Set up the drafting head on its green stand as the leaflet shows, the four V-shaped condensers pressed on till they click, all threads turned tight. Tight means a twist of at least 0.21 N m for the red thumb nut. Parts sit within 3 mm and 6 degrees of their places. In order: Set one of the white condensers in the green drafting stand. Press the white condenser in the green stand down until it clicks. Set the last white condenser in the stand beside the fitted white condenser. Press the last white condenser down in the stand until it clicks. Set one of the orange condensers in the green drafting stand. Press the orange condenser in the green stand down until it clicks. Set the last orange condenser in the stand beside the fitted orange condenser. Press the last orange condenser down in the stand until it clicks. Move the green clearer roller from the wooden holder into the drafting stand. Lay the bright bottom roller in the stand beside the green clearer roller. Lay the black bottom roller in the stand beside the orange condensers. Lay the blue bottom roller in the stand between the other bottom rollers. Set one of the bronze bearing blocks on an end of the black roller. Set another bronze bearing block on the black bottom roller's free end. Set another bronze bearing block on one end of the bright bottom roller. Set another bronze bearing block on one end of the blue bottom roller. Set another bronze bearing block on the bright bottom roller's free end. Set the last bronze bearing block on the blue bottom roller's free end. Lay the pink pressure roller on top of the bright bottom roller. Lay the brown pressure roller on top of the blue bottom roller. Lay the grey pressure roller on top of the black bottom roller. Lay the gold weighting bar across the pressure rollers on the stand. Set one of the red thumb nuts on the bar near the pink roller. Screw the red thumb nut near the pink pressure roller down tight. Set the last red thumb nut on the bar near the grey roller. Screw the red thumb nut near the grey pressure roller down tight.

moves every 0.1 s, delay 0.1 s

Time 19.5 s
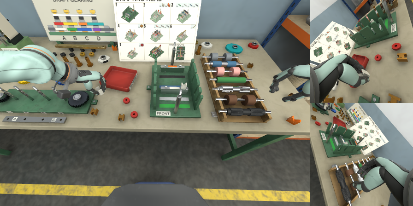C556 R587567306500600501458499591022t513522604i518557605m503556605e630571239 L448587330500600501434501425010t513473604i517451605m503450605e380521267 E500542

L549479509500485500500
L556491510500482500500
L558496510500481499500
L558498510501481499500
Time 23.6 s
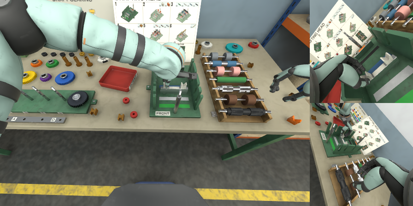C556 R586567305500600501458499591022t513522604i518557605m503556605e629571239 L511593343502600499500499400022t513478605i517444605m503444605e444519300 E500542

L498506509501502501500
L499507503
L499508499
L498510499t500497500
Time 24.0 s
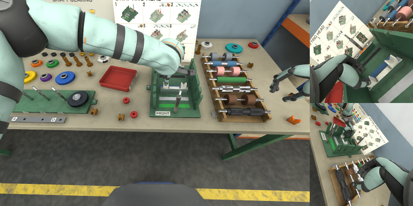C556 R586567306500600501458499591022t513522604i518557605m503556605e629571240 L511595347501600500498500400024t512480605i517444605m503444605e444521301 E500542

L498512501t501498500
L498513501t501498500
Lt501498500
hold
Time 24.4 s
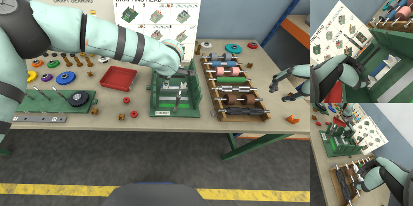C556 R586568306500600501458499591022t513522604i518557605m503556605e629571241 L511595347501600499498499400022t512478604i517444605m503444605e444522302 E500542

hold
Rt500499500i500501500m500501500 L497506502
R500498501500501500500 L497499501t502498501
R507492501500506500500 L495487500
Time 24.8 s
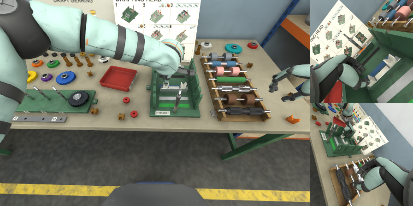C556 R586568306500600501458499591023t513521604i518557605m503557605e629571240 L511595347500600498498498400023t513479604i517444605m503444605e444522302 E500542

R516487499500512500500 L492472497502501500500
R529489497500522499500e505491487 L486455491501502500500t499499500e483471489
R541494497500531499500e504494484 L478447487501503500500t499501500
R547497500500535500500e504493483 L467451484501504500500
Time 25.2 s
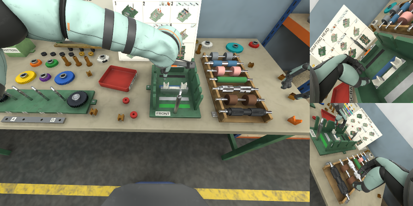C556 R597564305500600501483499599024t513521604i518558605m503557605e631566233 L506581344500600500496500400021t514477605i517444605m503444605e436510296 E500542

R548501502500536500500e503492485 L457460482500505500500
R547510502500536499500e501498487 L449475480499506501500
R546520501500534499500e499505489 L444488478499506501500
R540534501500530499500e496517491 L442495476499506500500
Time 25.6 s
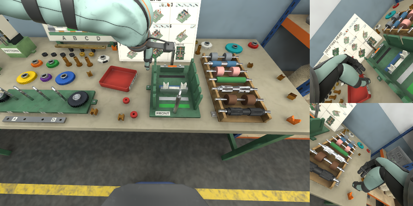C556 R618568307499600501536500593024t513521604i518558605m503557605e632566227 L487567337500600501487501401022t513478605i517444605m503444605e412504287 E500542

R532546500500524499500e492528493 L441498475499507500500
R525552500500519499500e489534494 L441499475500507501500
R520552500500515499500e487535495 L441500475499507501500
R514542499500512499500e488528497 L441500476499507501500
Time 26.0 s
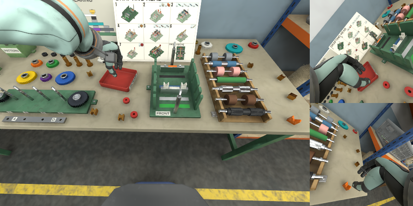C556 R632588307499600500565500576024t513521604i518558605m503557605e628579223 L462566326501600501477502403022t513478605i517444605m503444605e387509269 E500542

R509530499500508499500 L441500476499507501500
R504515499500504499500 L441500475499507501500
R501504499 L441500475499507501500
L441499476500507501500
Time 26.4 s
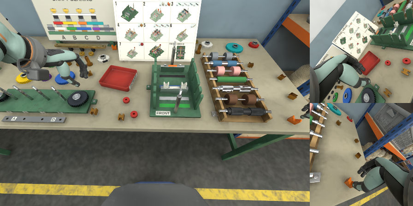C556 R636598307500600500572500569024t513521604i518558605m503557605e626584222 L437566316500600501467501406022t513478605i517444605m503444605e371519242 E500542

L444499477500506501500
L455500482499505500500
L468500487499504500500
L483499493
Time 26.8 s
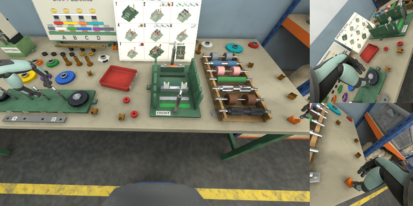C556 R636599307500600500572499569024t513521604i518558605m503557605e626584223 L416567308501600502458502409022t513478605i517444605m503444605e368526222 E500542

L494499497
hold
hold
hold
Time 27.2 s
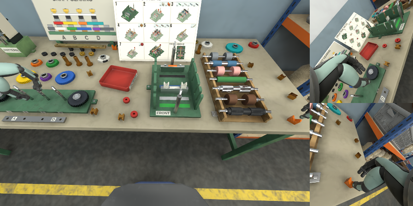C556 R636599307500600500572500569024t513521604i518558605m503557605e626584223 L413567306500600501458501409022t513478605i517444605m503444605e368527221 E500542

hold
R499498499
R498499499
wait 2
R500498499
